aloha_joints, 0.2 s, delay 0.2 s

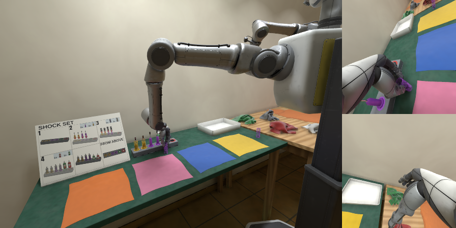R joints 106 41 -66 98 -104 94 -101, 561 31 498, 0 0 -100, 100 0 0, 104, tips 9 -10 133, 25 112 135, 7 113 135, -11 113 131. L joints 9 103 -79 98 35 25 32, 342 633 67, 0 0 -100, -85 52 0, 17, tips 16 -33 134, 26 -66 136, 6 -66 135, -11 -45 63. Torso joints 795. Base. Camera -537 626 482, 97 -4 -25, -6 -100 -6
[0.159, 1.795, -1.378, 1.719, 0.611, 0.443, 0.561, 0.17, 0.016, -0.033, 0.134, 0.026, -0.066, 0.136, 0.006, -0.066, 0.135, -0.011, -0.045, 0.063, 1.845, 0.709, -1.143, 1.716, -1.814, 1.646, -1.762, 1.00, 0.009, -0.010, 0.133, 0.025, 0.112, 0.135, 0.007, 0.113, 0.135, -0.011, 0.113, 0.131, 0.795, 0.000, 0.000, 0.000]

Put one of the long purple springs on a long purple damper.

[0.160, 1.826, -1.377, 1.743, 0.606, 0.447, 0.574, 0.02, 0.016, -0.039, 0.133, 0.025, -0.064, 0.135, 0.006, -0.062, 0.134, -0.011, -0.046, 0.062, 1.845, 0.710, -1.143, 1.717, -1.814, 1.646, -1.762, 1.00, 0.009, -0.010, 0.133, 0.025, 0.112, 0.135, 0.007, 0.113, 0.135, -0.011, 0.113, 0.131, 0.795, 0.000, 0.000, 0.000]
